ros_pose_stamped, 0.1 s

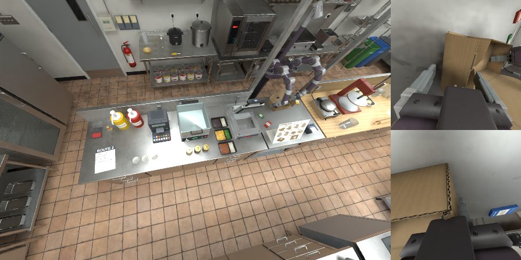R 420 -119 28, -42 -6 -91, 7 -100 3, 14. L 400 197 61, 8 -64 -76, 3 -76 64, 94. Base. Camera 1306 -1551 1540, -41 14 -90, 21 98 6
right_pose: {position: {x: 0.4204, y: -0.1188, z: 0.0279}, orientation: {x: 0.976, y: 0.033, z: -0.214, w: 0.025}}
right_gripper: {position: 0.0141}
left_pose: {position: {x: 0.3997, y: 0.1968, z: 0.0611}, orientation: {x: 0.939, y: 0.028, z: 0.034, w: 0.342}}
left_gripper: {position: 0.0938}
base: {forward: 0.0000, left: 0.0000, turn_left: 0.000}

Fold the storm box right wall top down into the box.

right_pose: {position: {x: 0.4149, y: -0.1193, z: 0.0200}, orientation: {x: 0.968, y: 0.033, z: -0.245, w: 0.036}}
right_gripper: {position: 0.0000}
left_pose: {position: {x: 0.4003, y: 0.1921, z: 0.0466}, orientation: {x: 0.939, y: 0.028, z: 0.029, w: 0.342}}
base: {forward: 0.0000, left: 0.0000, turn_left: -0.001}
